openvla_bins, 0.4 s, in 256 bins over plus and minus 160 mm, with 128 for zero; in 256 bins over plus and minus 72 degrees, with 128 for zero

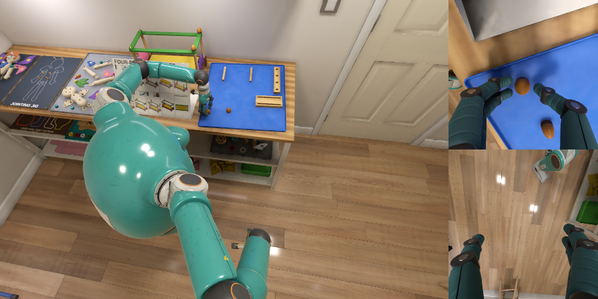R 114 387 880, 5 50 87, -3 -87 50, 126, tips 0 -75 146, 12 74 147, -12 74 147. L -94 -222 1291, 6 51 86, 47 -77 43, 34, tips 0 26 145, 12 -25 146, -12 -25 146. Base. Camera 1024, -5 -51 -86

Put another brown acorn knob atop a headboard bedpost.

128 128 128 128 128 128 255 128 128 128 128 128 128 128 128 128 129 128 130 128 128 128 61 128 125 128 128 130 128 128 130 128 128 128 128
